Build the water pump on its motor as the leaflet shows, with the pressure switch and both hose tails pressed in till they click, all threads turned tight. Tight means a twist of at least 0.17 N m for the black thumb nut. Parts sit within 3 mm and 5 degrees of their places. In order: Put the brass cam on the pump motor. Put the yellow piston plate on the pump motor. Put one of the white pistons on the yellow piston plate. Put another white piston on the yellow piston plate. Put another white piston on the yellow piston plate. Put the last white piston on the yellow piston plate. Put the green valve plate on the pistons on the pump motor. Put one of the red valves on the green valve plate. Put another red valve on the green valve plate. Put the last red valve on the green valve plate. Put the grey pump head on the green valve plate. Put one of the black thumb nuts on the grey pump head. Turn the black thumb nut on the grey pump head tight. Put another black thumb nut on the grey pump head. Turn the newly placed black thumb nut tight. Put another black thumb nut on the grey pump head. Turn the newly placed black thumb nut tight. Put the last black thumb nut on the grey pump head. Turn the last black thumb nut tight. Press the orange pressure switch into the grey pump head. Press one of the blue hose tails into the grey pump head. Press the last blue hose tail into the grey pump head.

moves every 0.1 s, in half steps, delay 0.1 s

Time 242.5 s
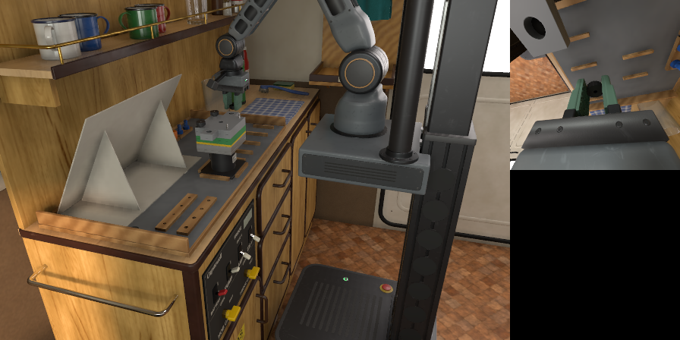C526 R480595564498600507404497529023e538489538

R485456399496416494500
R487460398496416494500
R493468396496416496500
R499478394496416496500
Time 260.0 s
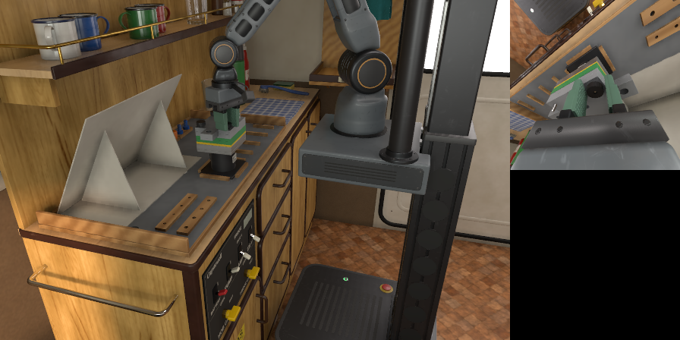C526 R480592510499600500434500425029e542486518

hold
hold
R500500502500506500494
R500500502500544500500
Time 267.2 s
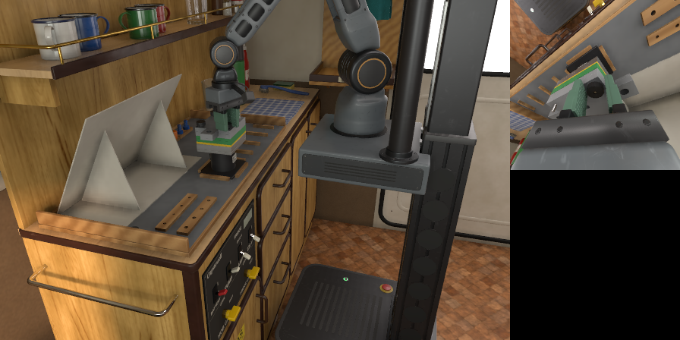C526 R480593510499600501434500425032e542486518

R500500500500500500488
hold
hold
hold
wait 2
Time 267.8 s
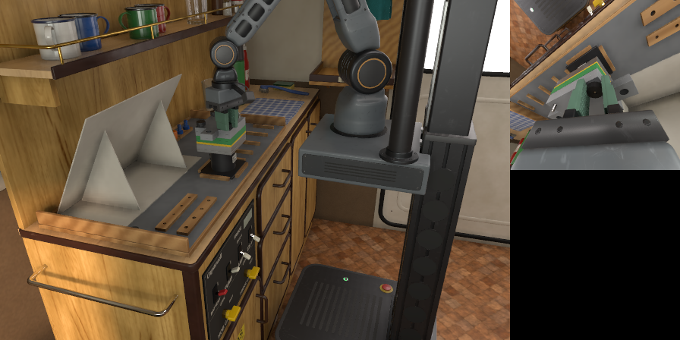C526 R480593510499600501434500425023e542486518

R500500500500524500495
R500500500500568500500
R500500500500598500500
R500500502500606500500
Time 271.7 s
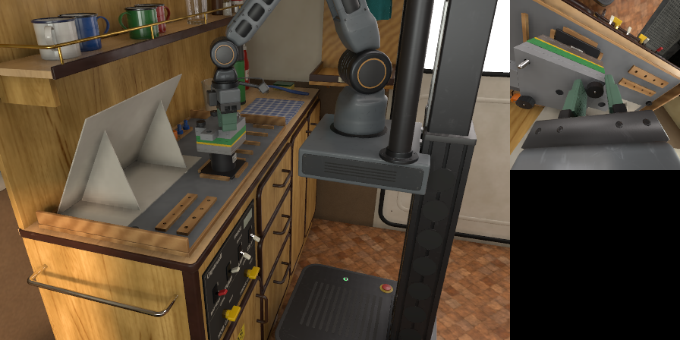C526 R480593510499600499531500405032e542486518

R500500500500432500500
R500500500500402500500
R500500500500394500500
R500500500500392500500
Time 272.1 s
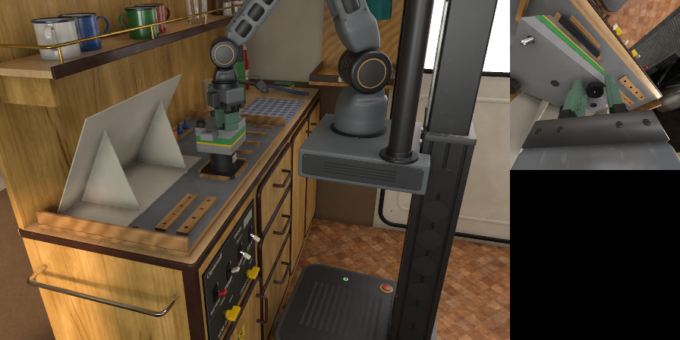C526 R480593510499600499567500426032e542486518

R500500500500390498500
R500500500500390498500
R500500500498392500500
R500500500498392500500
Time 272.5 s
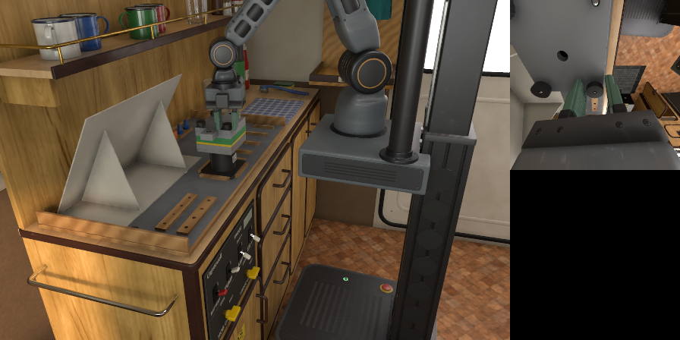C526 R480593510500600500600500498032e541486518

R500500502500390500500
R500500500500390500500
R500500500500392500500
R500500500500392500500
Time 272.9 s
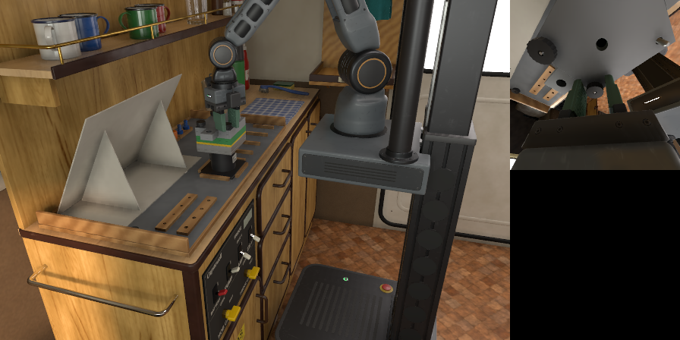C526 R480593510500600500571500571032e541486518

R500500500500390500500
R500500500498390500500
R500500500498392498500
R500500502500392500500
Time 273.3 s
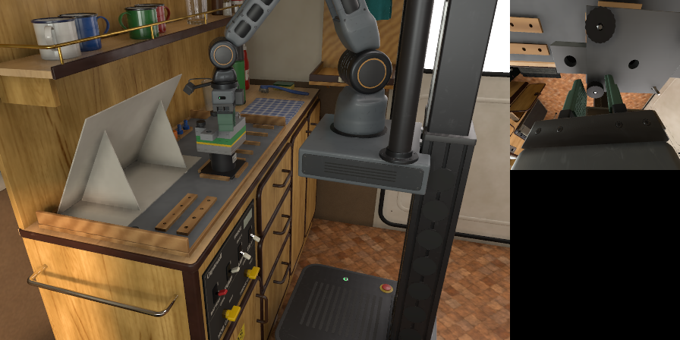C526 R480593510500600500498500600032e541486518

R500500500500392500500
R502498500500392500500
R500500500500390500500
R500500500500390500500
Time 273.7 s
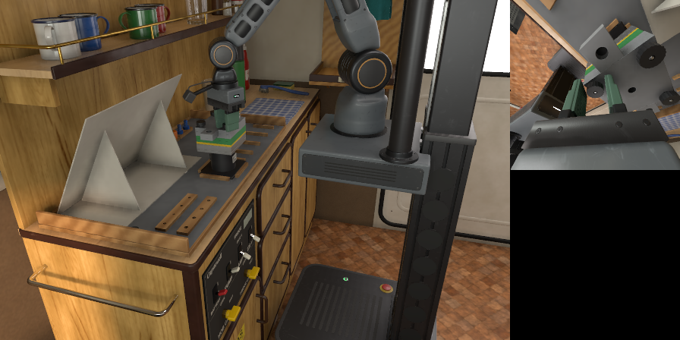C526 R480593510500600501427500568032e542486518

R500500500500392500500
R500500500500392500500
R500500500500390500500
R500500500498390500500
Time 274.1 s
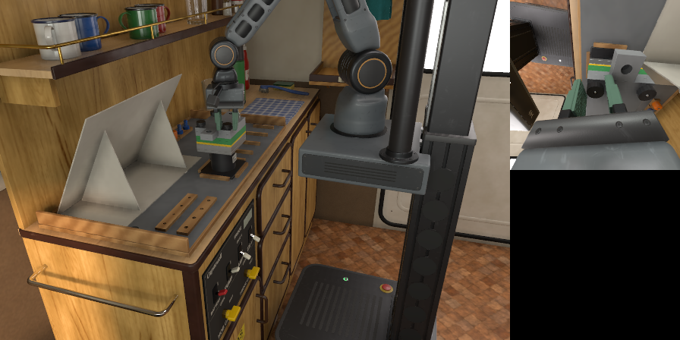C526 R480593510499600501400500494032e542486518

R500500502498392500500
R500500502500416500500
R500498500500458500500
hold
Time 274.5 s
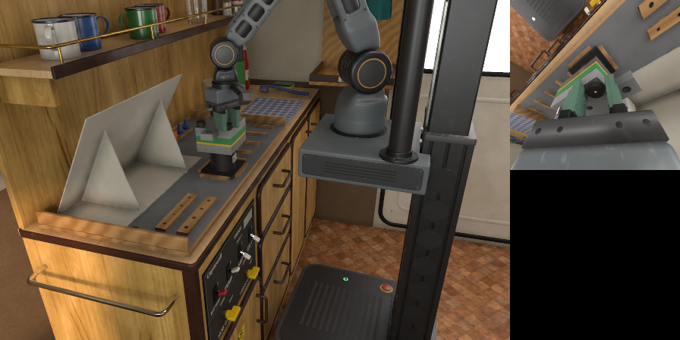C526 R480593510499600500430500428032e542486518

R500500500
hold
R500500500500500500486
hold
hold
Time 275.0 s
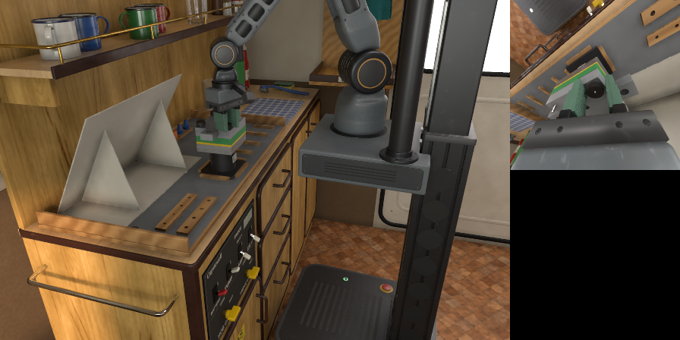C526 R480593510499600500434499425032e542486518

hold
hold
hold
R500500500500524500493
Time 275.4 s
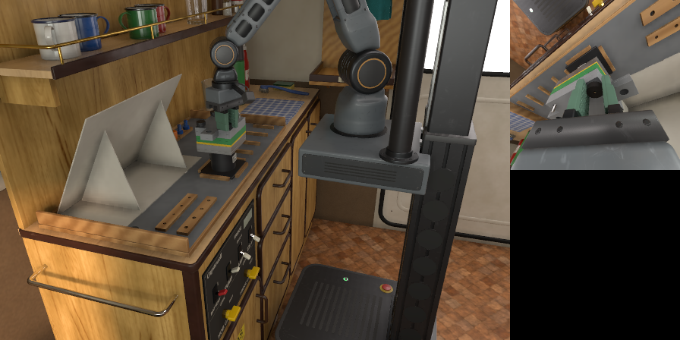C526 R480593510499600500434499425024e542486518

R500500500502568500504
R500500500502600500500
R500500500500610500500
R500500500500610500500
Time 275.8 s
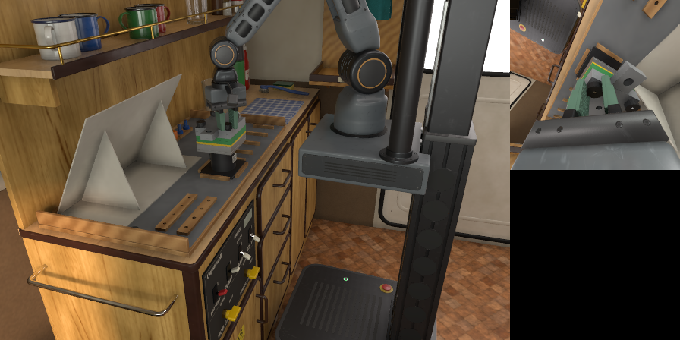C526 R480593510499600501405499468024e542486518

R500500502500610500500
R502500502500610500500
R502500500500610500500
R502500500500612500500
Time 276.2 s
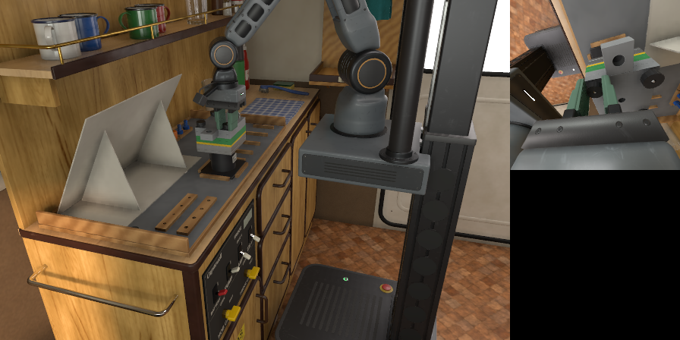C526 R480593510500600501412499547024e542486518

R502500500500612500500
R502500500500610500500
R502500500500610498500
R502500500502612498500
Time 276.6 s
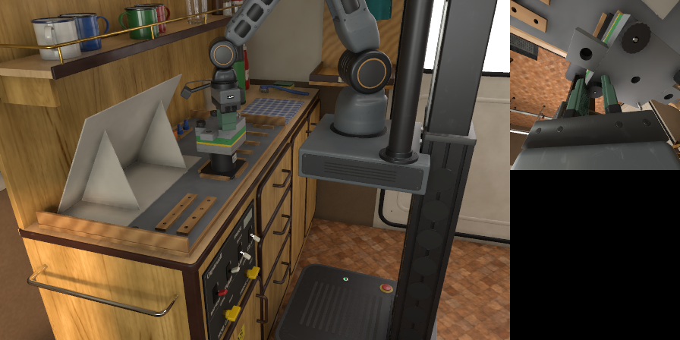C526 R480593510500600500474500597024e542486518

R502500500502612500500
R502500500502610500500
R502500500500610500500
R502500500500610500500
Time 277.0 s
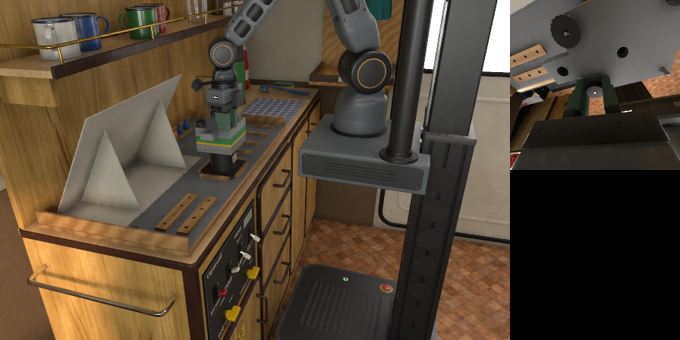C526 R480593510500600500553500585024e541486518

R502500500500610500500
R502500500500612500500
R502500500502612500500
R502500500502598500500
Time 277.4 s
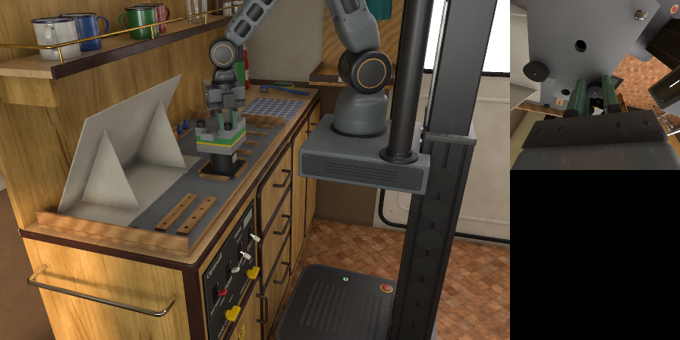C526 R480593510500600499598500519024e542486518

R502500500500576500500
R502500500500562500500
R500500500500558500500
R500500500500556500500
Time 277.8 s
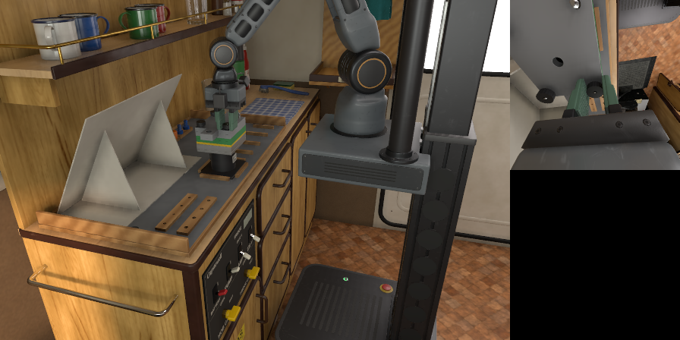C526 R480593510499600499594500465024e542486518

R500500500500556500500
R502500500500542500500
R502500500500520500500
hold
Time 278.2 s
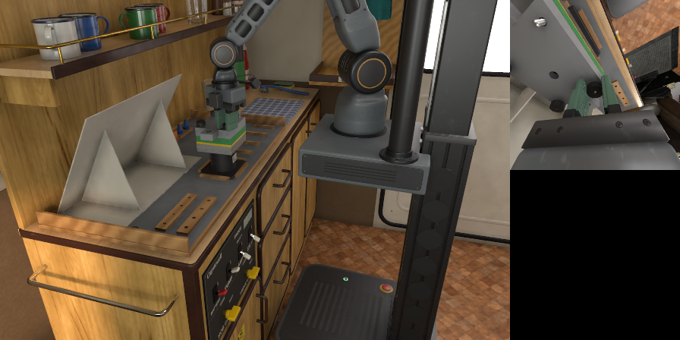C526 R480593510499600499577500436023e542486518

R500500500500500500504
hold
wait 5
R500500500500538500500
R500500500500570500500
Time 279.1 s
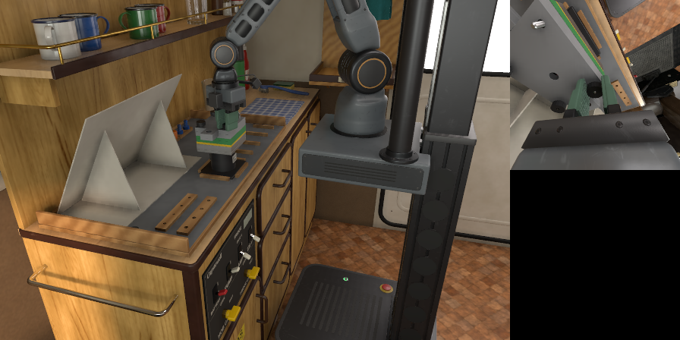C526 R480593510499600499575500433023e542486518

R500500500500556500500
R500500500500524500500
hold
hold
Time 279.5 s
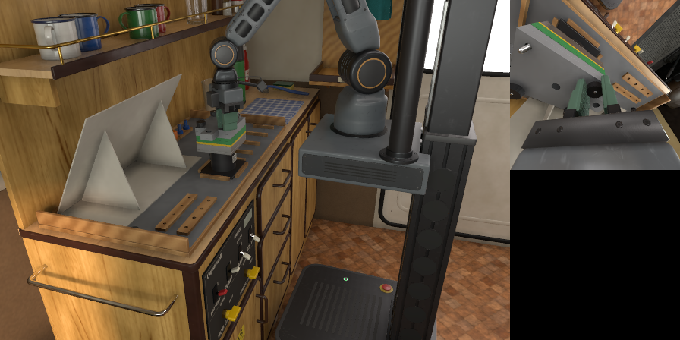C526 R480593510499600499551500414022e542486518

R500500500500504500512
hold
hold
hold
hold
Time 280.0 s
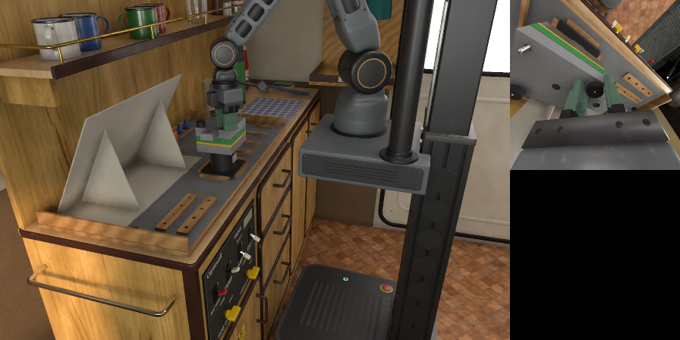C526 R480593510499600499550500413034e542486518

hold
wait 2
R500498500
R500482500
R500468500500498500500
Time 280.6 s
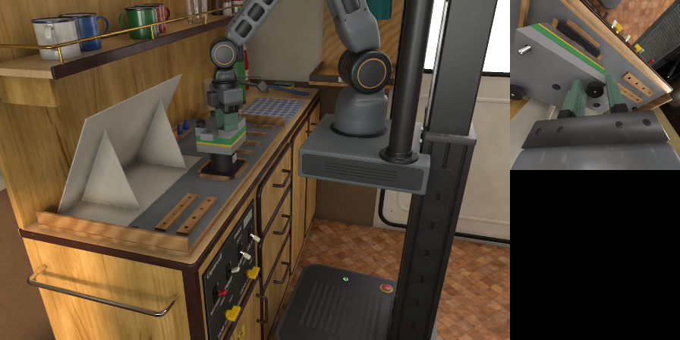C526 R480593510499600499549500413034e542486518

R498470496500486500500
R492480490502472500500
R485490483502458500500
R481496479502446500500
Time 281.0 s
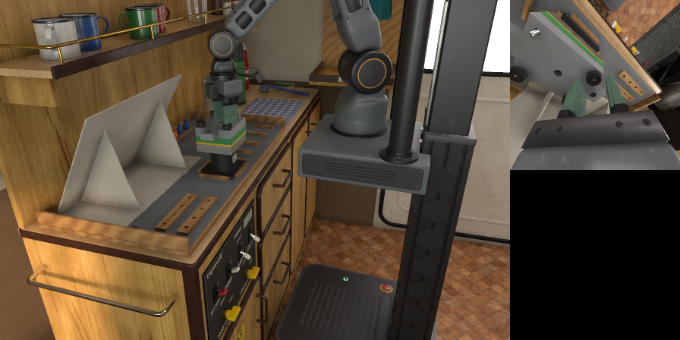C526 R479587509499600500561501421034e545485518

R479502475502434500500
R477504469502424502500
R474506467502420502500
R474506467504420502500
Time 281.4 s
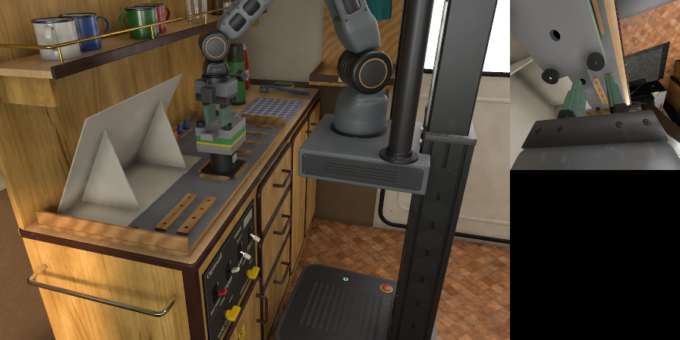C526 R474587503498600501592503461034e541486516

R475506469504420500500
R474508467502418500500
R472510465502418502500
R472512463502420502500
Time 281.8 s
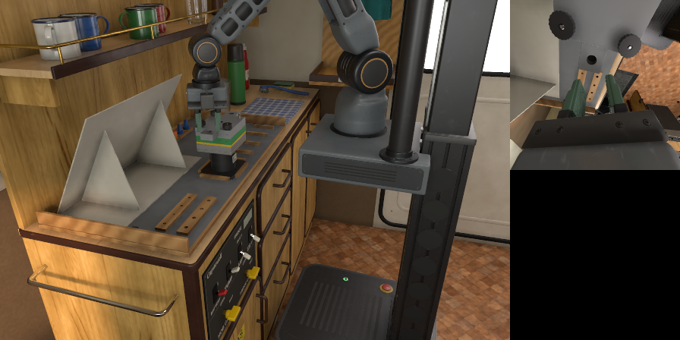C526 R468589496496600502598503520034e536489513

R470512461504420500500
R468516459504418500500
R468520455504418500500
R466524452504420500500
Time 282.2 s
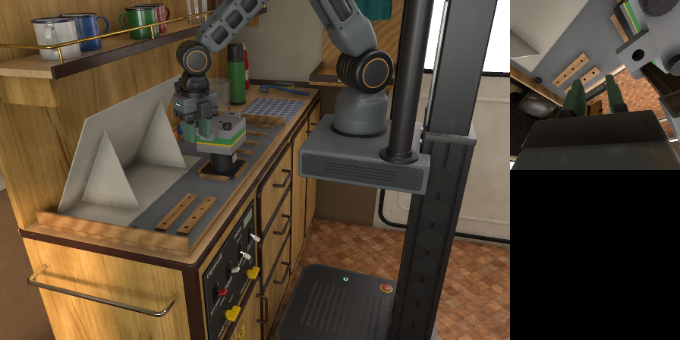C526 R461592487494600503569502572034e531493509

R464528448504420500500
R461534442506418500500
R459540438506418502500
R457544434506420502500
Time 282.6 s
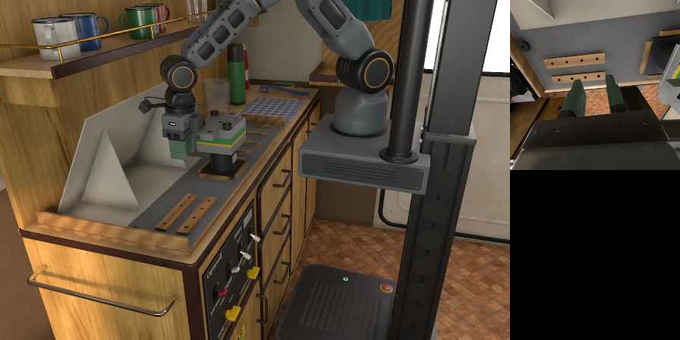C526 R453598475493600504516498599034e523501502

R455544434508420500500
R455544434508420500500
R457544432506418500500
R457544434506420500500
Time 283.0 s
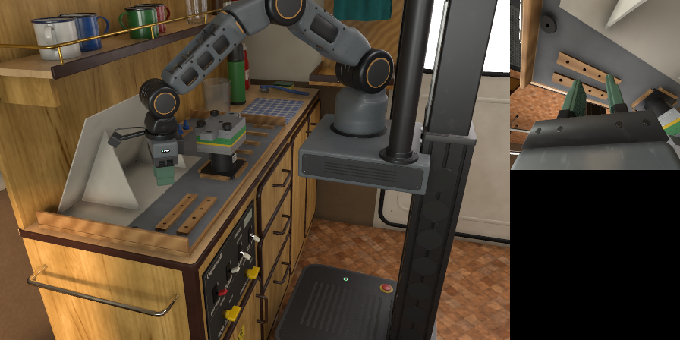C526 R444608461491599505457492590034e514514493

R457542436506424502500
R459540440506428502500
R466534448506438500500
R472526459504450500500
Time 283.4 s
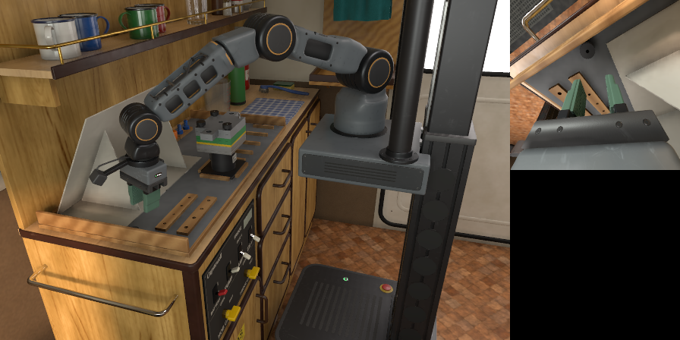C526 R435617447489599504416488554034e508531485

R481518471502464502500
R487512481502476502500
R492508490500488500500
R496502496500496500500
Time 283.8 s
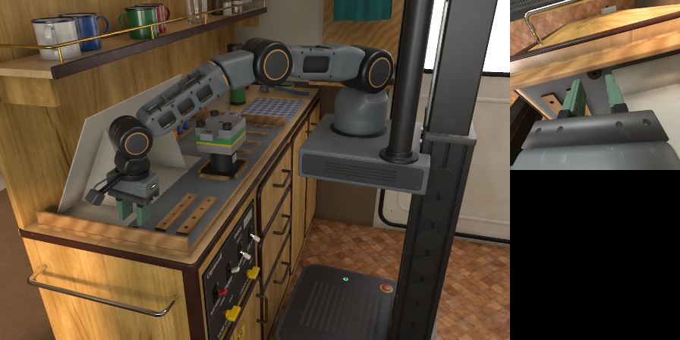C526 R431620442488599504406487531034e506544482

hold
hold
hold
R500500502
hold
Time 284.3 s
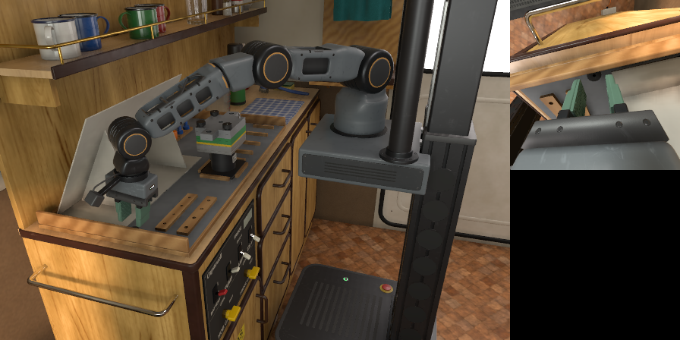C526 R431621441488599504406487531034e506546482

hold
R500500500
hold
R500502500
R498514500
R498526500
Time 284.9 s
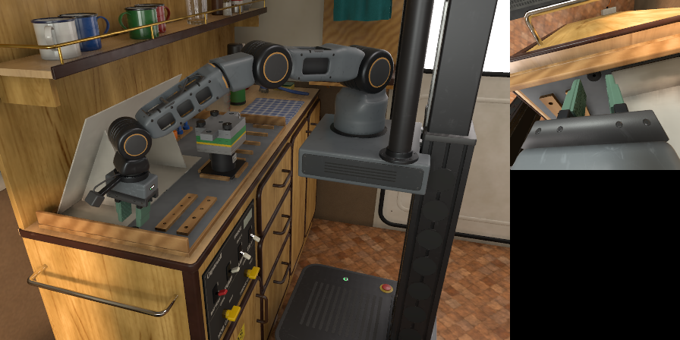C526 R431621442488599504406487531034e506546482

R498532502
R496528502
R498524502
R498516500
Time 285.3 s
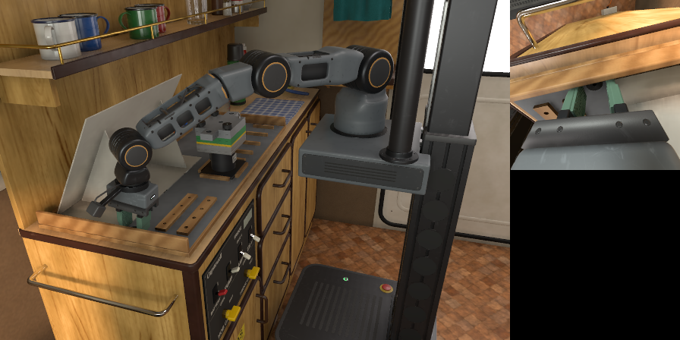C526 R430627442488599504406487531034e505551482

R500508500
hold
hold
R502482500
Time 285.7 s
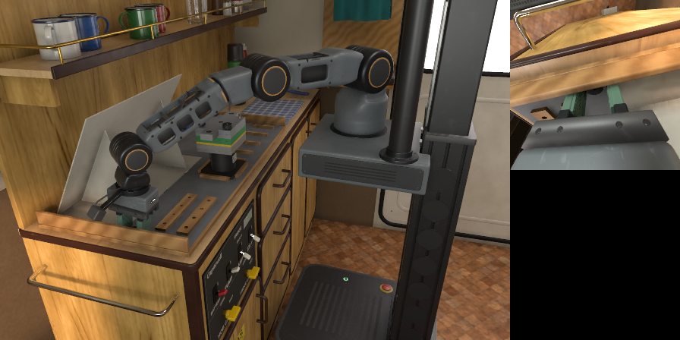C526 R430629442488599504406487531034e505553482

R504464498
R504456498
R504464500
R502478500
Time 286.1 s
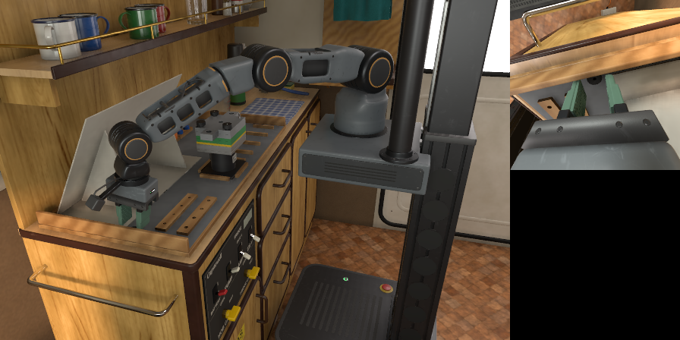C526 R431622441487599504406487531034e506548482

hold
hold
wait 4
R500502500
hold
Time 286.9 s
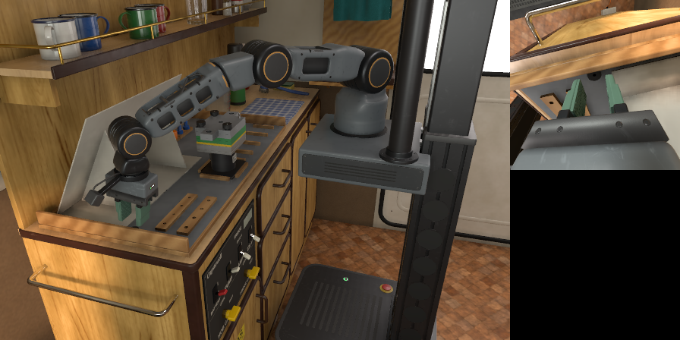C526 R431620441488599504406487531034e506545482

R500502502
hold
hold
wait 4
R498520500
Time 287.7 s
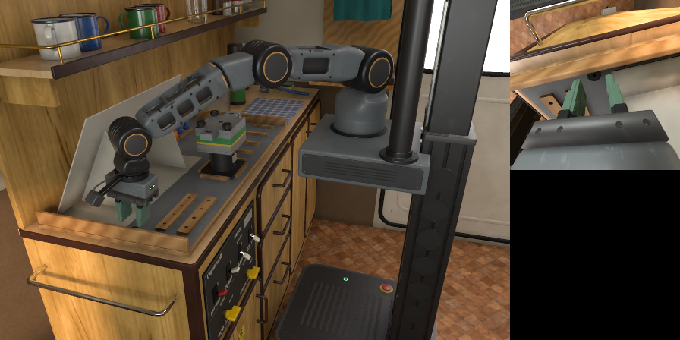C526 R431621442488599504406487531034e506545482

R496540500
R496544502
R496530502
R498514500
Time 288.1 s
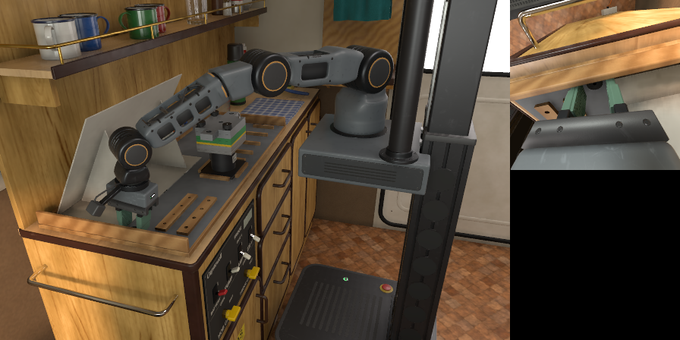C526 R430627442488599504406487531034e505551482

hold
hold
hold
R502482500
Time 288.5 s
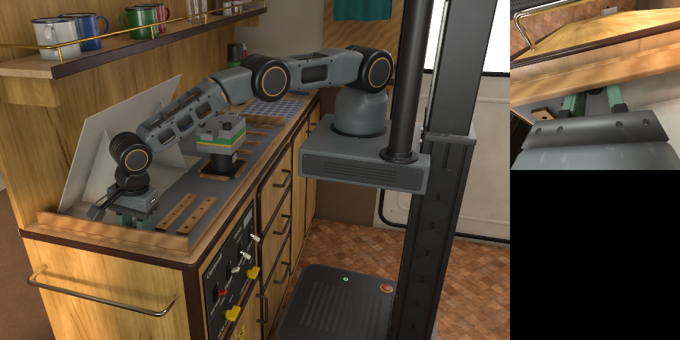C526 R430629442488599504406487531034e505553481

R504464500
R504456498
R504464500
R504478500
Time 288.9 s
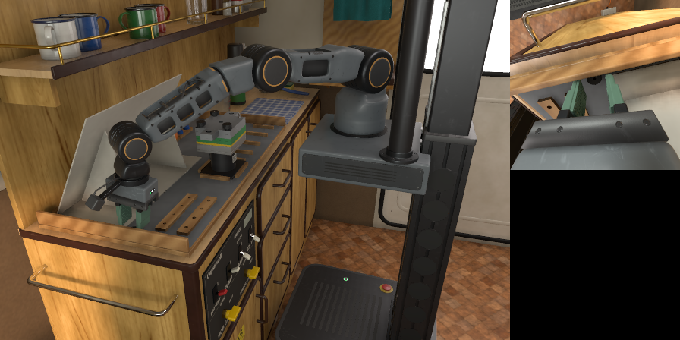C526 R431622441487599504406487531034e506548482

hold
hold
hold
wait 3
R498502500
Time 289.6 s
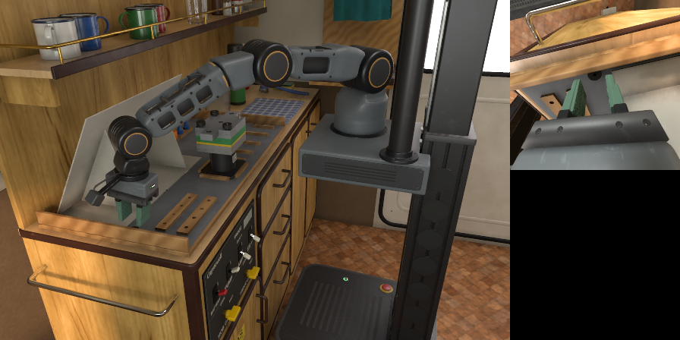C526 R431620441488599504406487531034e506545482

R498504500
hold
hold
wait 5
R498520502
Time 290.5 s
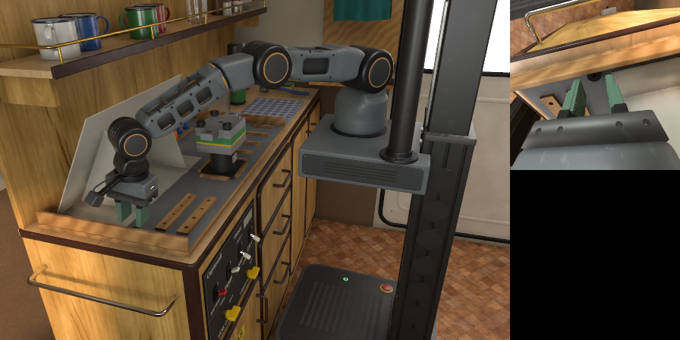C526 R431621441488599504406487531034e506546482

R496538502
R496542502
R498530500
R498516500
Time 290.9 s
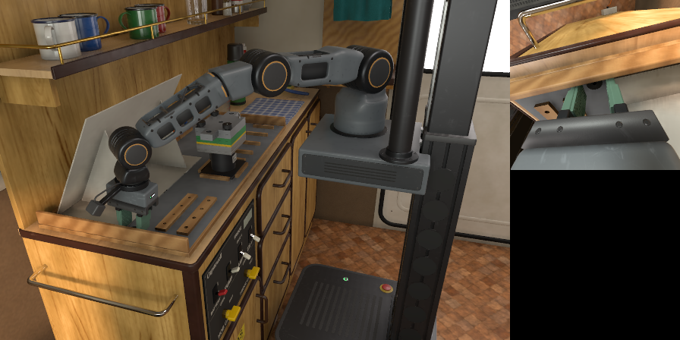C526 R430627442488599504406487531034e505551482

hold
hold
hold
R504480500
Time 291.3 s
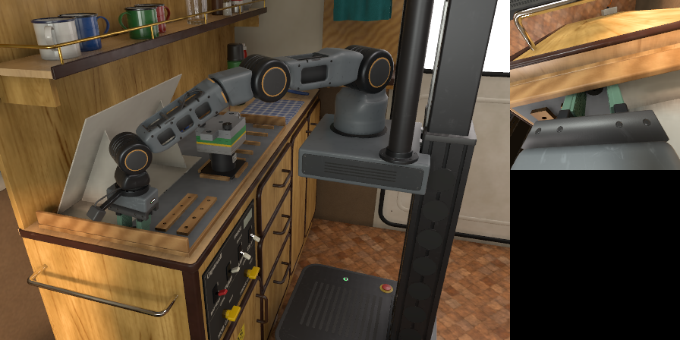C526 R430629442488599504406487531034e505553481

R504462500
R504456498
R504466500
R504478500
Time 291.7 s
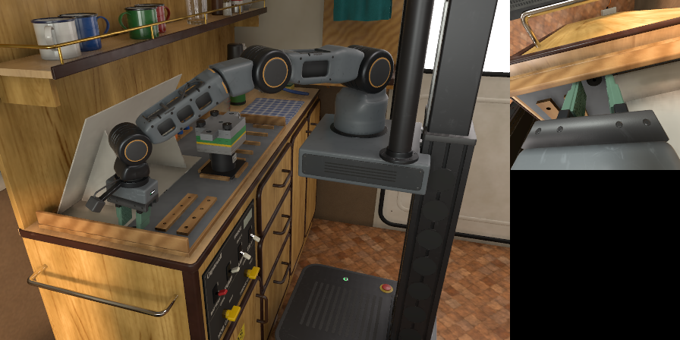C526 R431623442487599504406487531034e506548482

hold
hold
hold
hold
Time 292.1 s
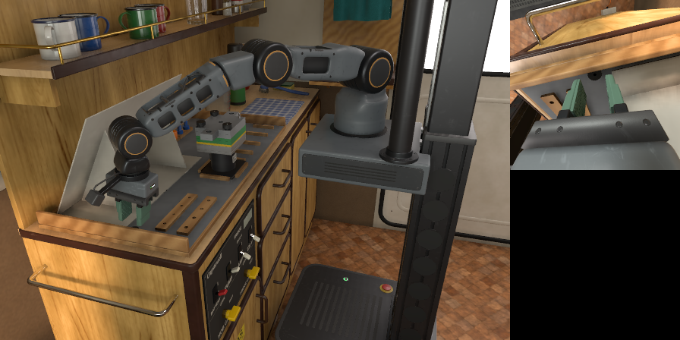C526 R431620441488599504406487531034e506545482

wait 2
R498502500
hold
R500502500
hold
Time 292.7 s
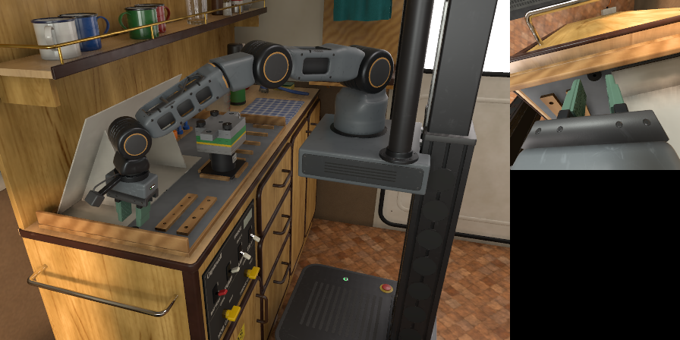C526 R431621441488599504406487531034e506546482

hold
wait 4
R498520502
R496540502
R496544502
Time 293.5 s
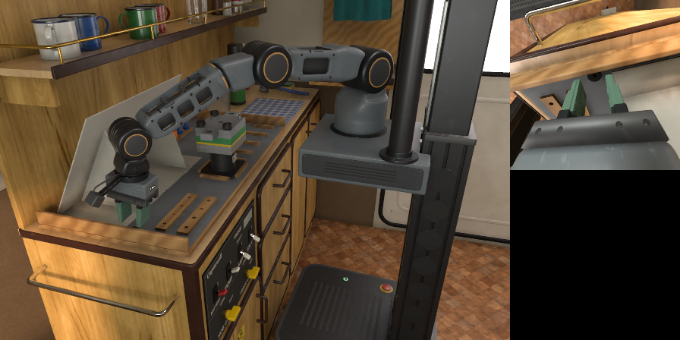C526 R431622441487599504406487531034e506547482

R496530500
R498514502
R500506502
hold
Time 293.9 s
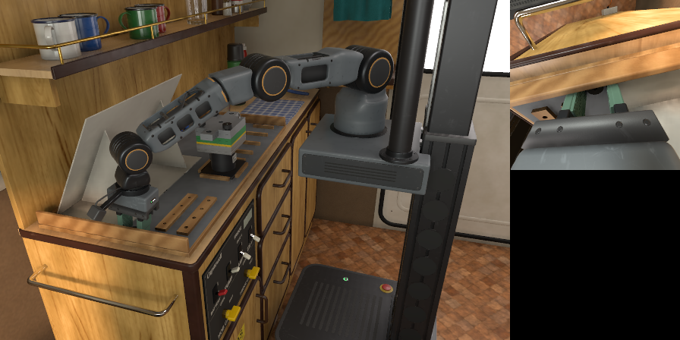C526 R430629442488599504406487531034e505553482

hold
R500500500500500500485
hold
hold
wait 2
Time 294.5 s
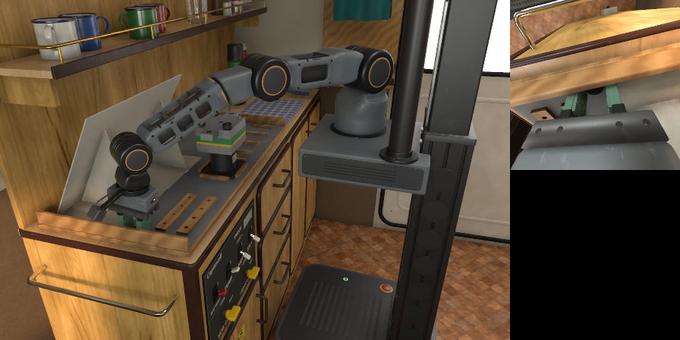C526 R430629442488599504406487531026e505553482

hold
hold
R500498500498500500493
R500492500
R502480500
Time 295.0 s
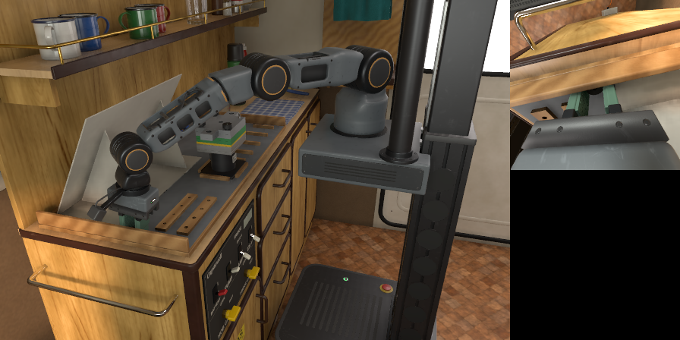C526 R430629442488599503406487531024e505552482

R508464510502492498500
R519450529502482498500
R531444555502470498500
R539446572502460496500
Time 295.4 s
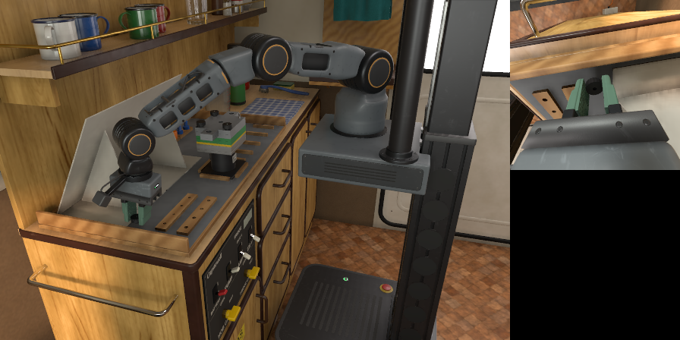C526 R433621446488599502403488522024e506542483

R542450582502456494500
R544450584504454494500
R544450584504454494500
R544450584504454494500
